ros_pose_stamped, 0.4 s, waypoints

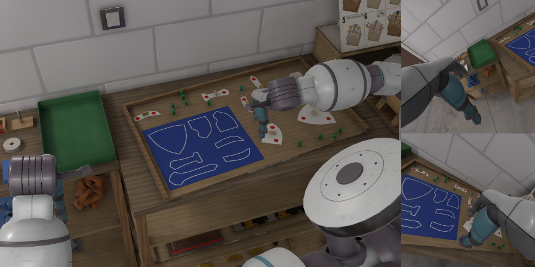R 652 -104 191, 0 -1 -100, 94 -33 0, 44, tips 22 10 154, 22 95 155, 8 54 93. L 561 562 310, 0 0 -100, -100 0 0, 119, tips 21 14 152, 30 -130 154, 6 -130 154. Base. Camera -179 544 1221, 61 -32 -72, -45 -89 1
right_pose: {position: {x: 0.6524, y: -0.1036, z: 0.1911}, orientation: {x: 0.815, y: 0.580, z: -0.001, w: 0.002}}
right_gripper: {position: 0.0441}
right_thumb: {thumb_x: 0.0216, thumb_y: 0.0103, thumb_z: 0.1536}
right_index: {index_x: 0.0217, index_y: 0.0952, index_z: 0.1549}
right_middle: {middle_x: 0.0083, middle_y: 0.0543, middle_z: 0.0931}
left_pose: {position: {x: 0.5611, y: 0.5622, z: 0.3101}, orientation: {x: -0.707, y: 0.707, z: 0.000, w: 0.000}}
left_gripper: {position: 0.1190}
left_thumb: {thumb_x: 0.0214, thumb_y: 0.0135, thumb_z: 0.1519}
left_index: {index_x: 0.0299, index_y: -0.1296, index_z: 0.1536}
left_middle: {middle_x: 0.0058, middle_y: -0.1301, middle_z: 0.1545}
base: {forward: 0.0000, left: 0.0000, turn_left: 0.000}

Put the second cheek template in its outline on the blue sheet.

right_pose: {position: {x: 0.6771, y: -0.1495, z: 0.1526}, orientation: {x: 0.867, y: 0.498, z: 0.002, w: 0.005}}
right_gripper: {position: 0.0225}
right_thumb: {thumb_x: 0.0216, thumb_y: 0.0264, thumb_z: 0.1536}
right_index: {index_x: 0.0235, index_y: 0.0825, index_z: 0.1550}
right_middle: {middle_x: 0.0083, middle_y: 0.0545, middle_z: 0.0926}
left_pose: {position: {x: 0.5610, y: 0.5626, z: 0.3098}, orientation: {x: -0.707, y: 0.707, z: 0.000, w: 0.000}}
base: {forward: 0.0001, left: -0.0001, turn_left: 0.000}
